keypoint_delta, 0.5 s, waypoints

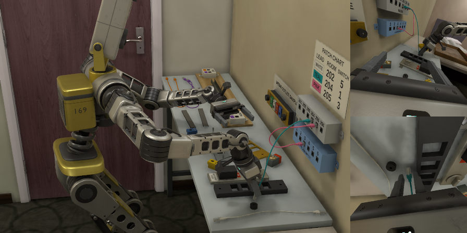R 268 902 1340, 36 93 3, -25 7 97, 25. L 240 782 1637, 44 15 -88, -89 0 -45, 110. Base. Camera 939, 0 42 91, 100 0 0

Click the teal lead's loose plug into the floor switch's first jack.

R501502501498501505501500495 L500500500 B500500500
